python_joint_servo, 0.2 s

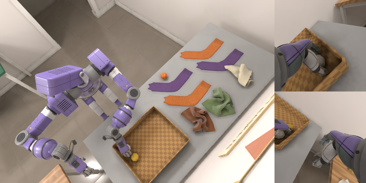R joints -31 97 70 118 75 -67 39, 491 -342 212, 0 0 -100, 100 0 0, 75, tips 16 2 124, 22 91 125, 4 92 125, -12 92 122. L joints 98 6 -85 85 34 -74 67, 549 -125 31, 1 0 -100, -96 27 -1, 73, tips 15 -2 125, 21 -90 125, 4 -91 125, -13 -91 122. Torso joints 384. Base. Camera 887 25 1311, -42 17 -89, 68 71 -19
right.servo_j([-0.533, 1.698, 1.221, 2.067, 1.313, -1.168, 0.679])
right.gripper.move(0.075)
right.move_thumb(0.016, 0.002, 0.124)
right.move_index(0.022, 0.091, 0.125)
right.move_middle(0.004, 0.092, 0.125)
right.move_ring(-0.012, 0.092, 0.122)
left.servo_j([1.718, 0.098, -1.491, 1.482, 0.602, -1.296, 1.178])
left.gripper.move(0.073)
left.move_thumb(0.015, -0.002, 0.125)
left.move_index(0.021, -0.090, 0.125)
left.move_middle(0.004, -0.091, 0.125)
left.move_ring(-0.013, -0.091, 0.122)
torso.move(0.384)
base.move(0.000, 0.000, 0.000)

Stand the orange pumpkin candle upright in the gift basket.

left.servo_j([1.731, 0.099, -1.478, 1.495, 0.616, -1.315, 1.172])
left.move_index(0.021, -0.091, 0.125)
